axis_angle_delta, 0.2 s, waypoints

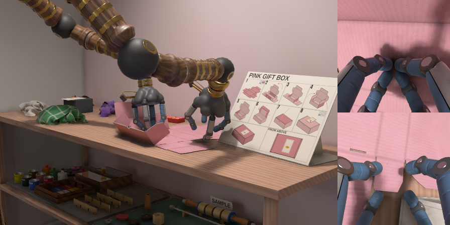R 732 -173 61, 21 57 -80, 88 -47 -11, 60, tips 0 -40 179, 40 0 179, 0 40 178, -43 1 180. L 619 27 23, 1 -25 -97, -72 67 -18, 13, tips 0 16 178, 16 0 179, 0 -16 179, -16 1 178. Base. Camera -323 -1514 373, 55 82 -15, 83 -55 0

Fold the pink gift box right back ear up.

right position: 0.1 1.1 1.0; rotation: -0.97 -0.01 -0.23 2.2; gripper: 6.0; thumb: 0.0 0.0 0.0; index: 0.0 0.0 0.0; middle: 0.0 0.0 0.0; ring: 0.9 -0.4 -0.3
left position: -0.1 0.1 -1.8; rotation: -1.00 -0.03 -0.05 0.5; gripper: 3.2; thumb: 0.0 1.8 0.9; index: 0.1 0.0 0.0; middle: 0.0 -0.1 0.0; ring: -2.5 -0.1 1.0
base: 0.0 0.0 0.0
